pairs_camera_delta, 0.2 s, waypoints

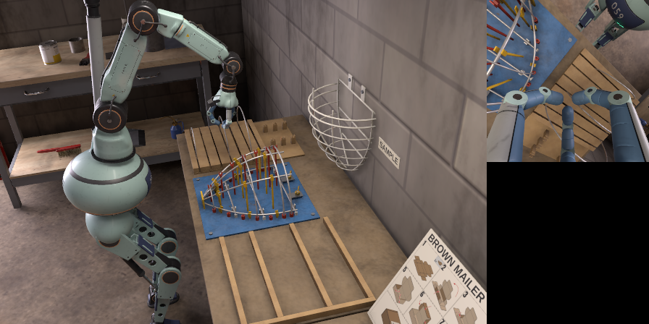R -83 -141 1891, -16 87 47, -38 -49 78, 16, tips 0 -16 132, 14 8 132, -14 8 133. Base. Camera 1871, -7 -85 -53

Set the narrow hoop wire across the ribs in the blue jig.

position x=-30 y=-14 z=+37 rotation rx=-0.9 ry=-15.1 rz=-4.0 grip=+1 thumb thumb_x=+0 thumb_y=+0 thumb_z=+0 index index_x=-1 index_y=+0 index_z=+0 middle middle_x=+0 middle_y=+0 middle_z=+0 | base forward=+0 left=+0 turn_left=+0.0
